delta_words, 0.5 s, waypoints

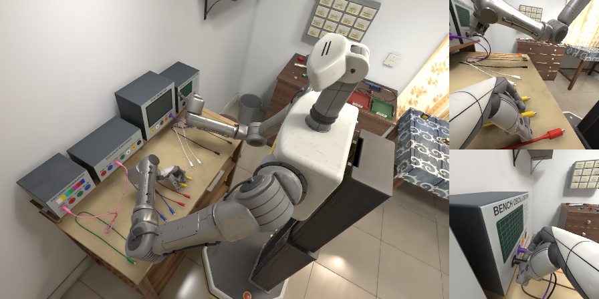R -102 867 1040, -48 81 34, 49 -7 87, 0, tips 18 42 122, 19 62 123, 7 49 68, -11 47 60. L -75 983 593, 59 78 -22, -34 -1 -94, 6, tips 17 -34 122, 18 -67 124, 7 -47 80, -11 -44 71. Base. Camera 1744, 10 76 64, 99 -13 0

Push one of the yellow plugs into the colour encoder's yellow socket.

R left 6 up 1 away 4 tipaway 0t505537476i509465472m500500500r500500500 L left 1 down 7 tipaway 0 open 1t500500500i500500500m500499500r500500500 B500500500
